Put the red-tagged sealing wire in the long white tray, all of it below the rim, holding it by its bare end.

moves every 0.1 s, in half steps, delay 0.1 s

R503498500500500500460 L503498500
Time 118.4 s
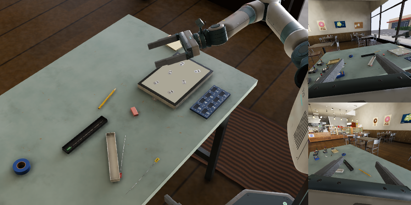C546 R511749558406524476480515597128e637736632 L509743387437518576576494564128e629746304

R501500493497500497460
R497504482488502492460
R489510467479502487460
R484516451472504480460
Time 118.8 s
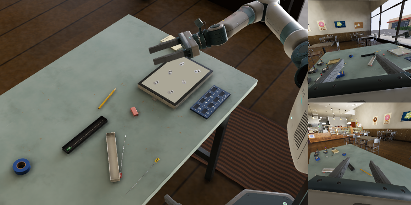C546 R511749555407526475481522596050e634738632 L509743387437518576576494564128e629746304

R481520443466504475470
R482522439464506474500
R482520439466506472500
R484522440466508472500
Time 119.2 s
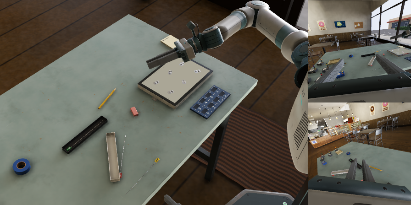C546 R507753545410535472489543590020e622744628 L509743387437518576576494564128e629746304

R482522442464508471500
R482526442464510471500
R482524442466510472500
R482526442467510471500
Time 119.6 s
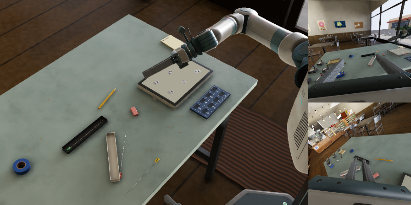C546 R503758535416544469502562579020e610750622 L509743387437518576576494564128e629746304

R482528442467510471500
R482530442467512471500
R484530443470514471500
R484530443470514471500
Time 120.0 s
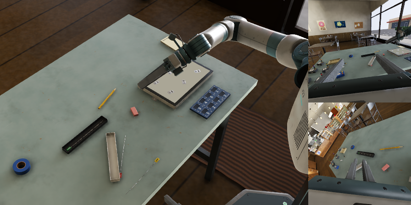C546 R500763525422552465520574565020e599755614 L509743387437518576576494564128e629746304

R484532446470514471500
R484534446468514469500
R484536449470516468500
R484536449471516469500
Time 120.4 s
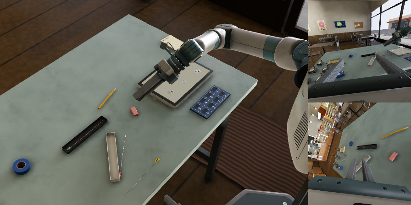C546 R497769515429559461539579548020e590760606 L509743387437518576576494564128e629746304

R486538450471516469500
R486540450471516469500
R487540454476516470500
R488536462479516473500
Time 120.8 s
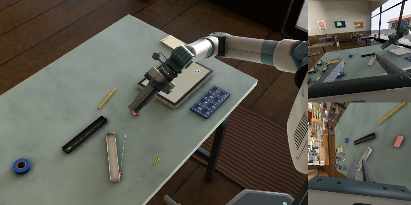C546 R494776506437565457558576530020e584765598 L509743387437518576576494564128e629746304

R491530471483512477500
R494522479486510482500
R498512487491506489500
hold
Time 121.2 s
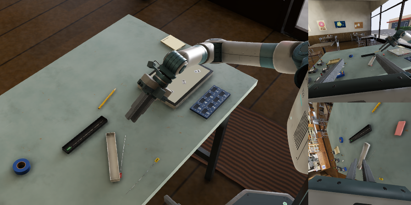C546 R492781502442568455568571520020e581768593 L509743387437518576576493564128e629746304

hold
R501500501
hold
hold
hold
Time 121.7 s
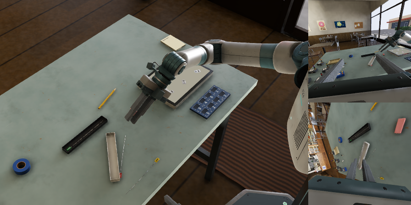C546 R492781501442568455569570519020e581768592 L509743387437518576576493564128e629746304

hold
R504496504
hold
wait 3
R500508503502504491500
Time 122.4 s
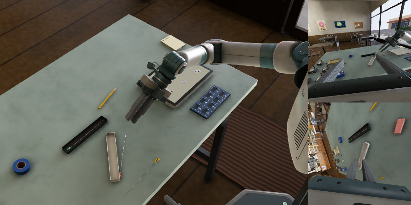C546 R493781502442568455569570519020e581768593 L509743387437518576576493564128e629746304

R497518503506508481500
R493530505510512471500
R490536505512514465500
R492540506515516462500
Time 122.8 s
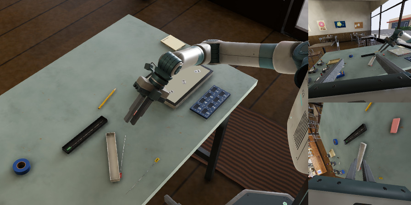C546 R491786502450578462579559518020e575766588 L509743387437518576576494564128e629746304

R493540507516518461500
R495540506518518462500
R495540506518520462500
R495540506519520463500
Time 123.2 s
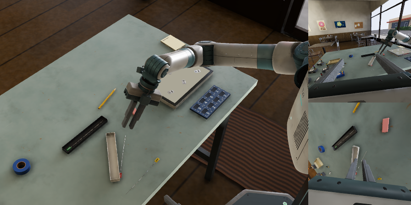C546 R490793503467591474592537513020e567761579 L509743387437518576576494564128e629746304

R495540506521520465500
R495540506521520465500
R495540506521520468500
R496540504522522469500
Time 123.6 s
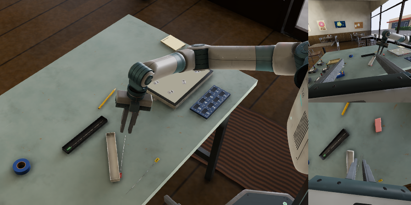C546 R488801504485598489599516505020e559757567 L509743387437518576576494564128e629746304

R497540503521520470500
R500536503517516478500
R501532501512510487500
R503528503
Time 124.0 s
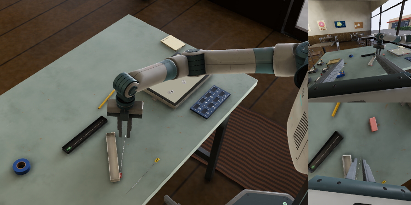C546 R488808504499600500600501496020e554755556 L509744387437518576576493564128e629746304

R503522503
R503518503
R501512501
R501506501
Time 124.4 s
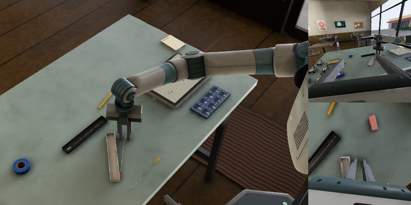C546 R488811504500600501600500495020e554757555 L509743387437518576576494564128e629746304

hold
hold
R501502501500500500480
hold
hold
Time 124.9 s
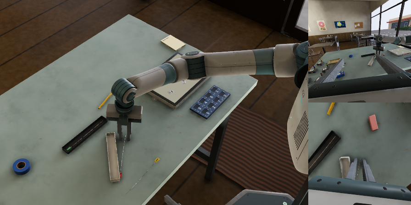C546 R488811504500600501600500495001e554756555 L509743387437518576576493564128e629746304

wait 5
R501500501
R503494505
R504488514
R505480528
R504472541
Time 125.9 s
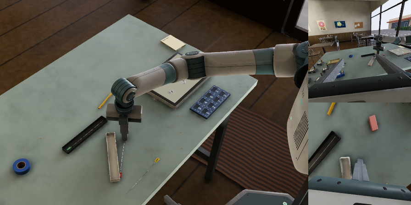C546 R488811505500600501600500495000e555756557 L509744387437518576576493564128e629746304

R504458544
R502444537e499464528
R497428516500494500500e487440515
R486422495500490500500e476424494
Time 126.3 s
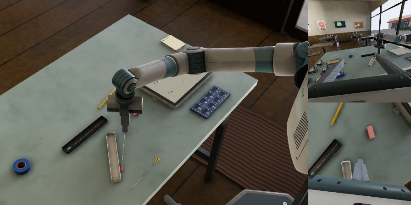C546 R488803512500600501600500495000e554751562 L509743387438518576576494564128e629746304

R468430469499482499500e468420464
R452450452499480499500e466430435
R444476445497478500500e467452417
R449498446499482501500
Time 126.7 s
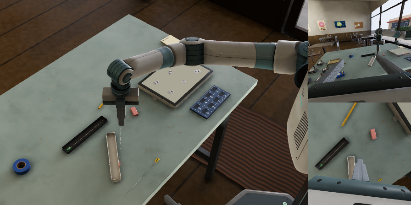C546 R482793506500600501600500505000e549738554 L509743387437518576576493564128e629746304

R461512460499484501500
R471516472500488503500
R484512485
hold
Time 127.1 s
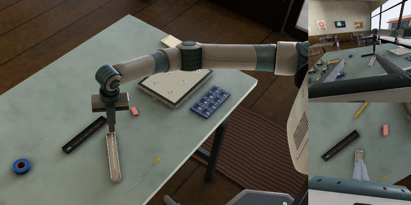C546 R475795499500600500599500514000e547737544 L509743387437518576576493564128e629745304

hold
hold
hold
hold
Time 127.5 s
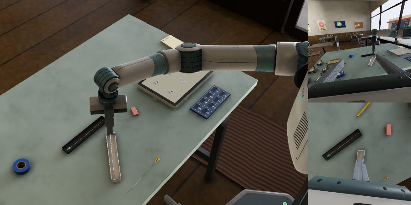C546 R474795498500600500599500515000e547737543 L509743387437518576576494564128e629745304

hold
R503508508500498500500
R504518514
R503534518499496499500
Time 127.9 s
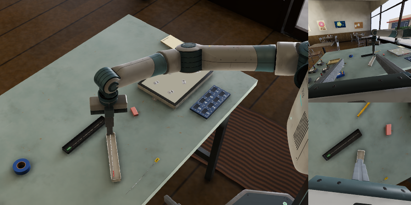C546 R474796499500600500599500516000e547738544 L509743387437518576576493564128e629746304

R502544515499496499500
R502548510
R503546505
R503542503
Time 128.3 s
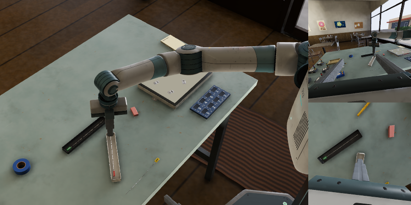C546 R474803501501600500598500517000e548742544 L509743387437518576576494564128e629745304

R503536503
R501526501
R503518503
R501510501
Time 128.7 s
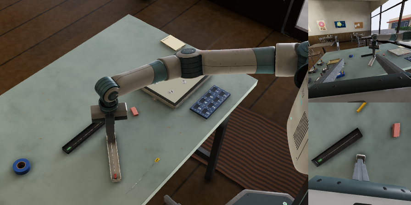C546 R474810501500600500598500518000e548745544 L509743387437518576576494564128e629746304

hold
hold
hold
R504498501500500500510
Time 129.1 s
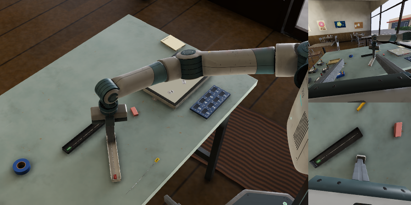C546 R474811501500600500598500517000e548745543 L509743387437518576576493564128e629746304

R504498501500500500507
hold
hold
R501496501
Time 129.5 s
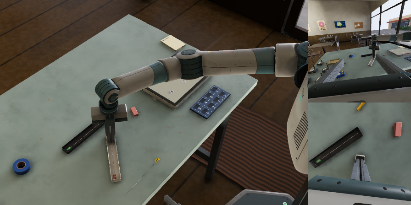C546 R474811501500600500598500517004e548745544 L509743387437518576576493564128e629746304

R501488501
R501476501
R503460503
R503452503
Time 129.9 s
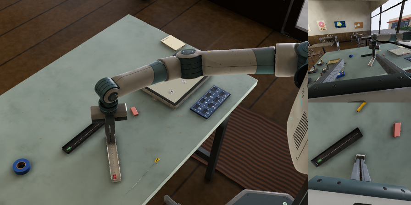C546 R474808501500600500598500517004e548744544 L509743387437518576576493564128e629746304

R503462503
hold
hold
hold
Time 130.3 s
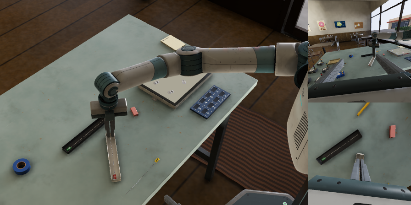C546 R474803501500600500598500517004e548742544 L509743387437518576576493564128e629746304

R504482501492498512540
R506466502483500522540
R507450507475500531540e532520609
R510444509472500534540e539520612
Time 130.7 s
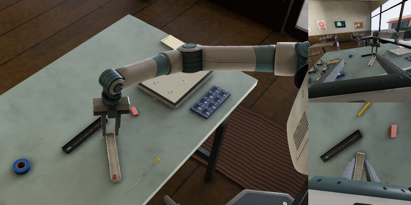C546 R474799501490599493598511517046e550744555 L509743387438518576576493564128e629746304

R515442510470500537540
R518442510470500537540
R519442514468500536540
R522444517468500536513
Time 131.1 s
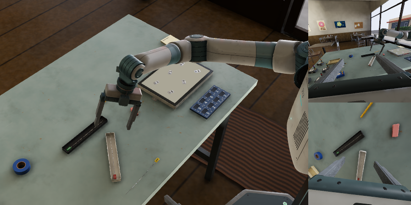C546 R477789503468592476593535513126e559748575 L509743387438518576576493564128e629746304

R525448520470500537500
R528450520470498537500
R525456517475498531500
R519466514479498524500
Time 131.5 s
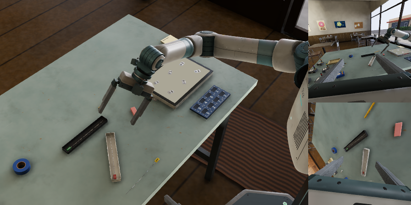C546 R481781506450577461583556506128e571755590 L509743387438518576576494564128e629746304

R512478508
R506490505493500507500
hold
hold
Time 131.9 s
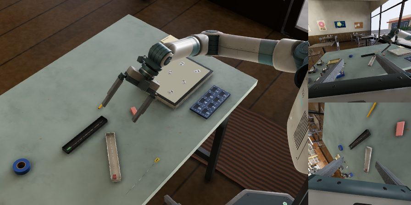C546 R482778507445572457579562502128e576757594 L509743387438518576576493564128e629746304

hold
hold
hold
hold
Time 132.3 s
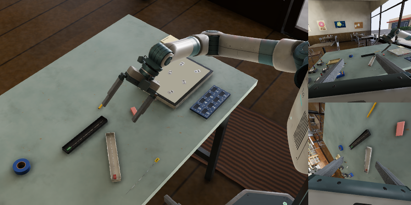C546 R482778507445572457579562502128e576758594 L509743387437518576576494564128e629746304

hold
hold
hold
hold
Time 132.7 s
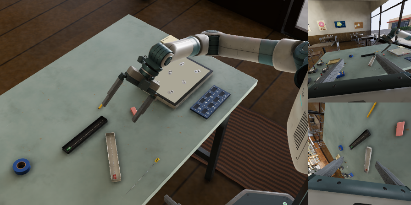C546 R482778507445572457579562502128e576758594 L509743387438518576576493564128e629746304

done
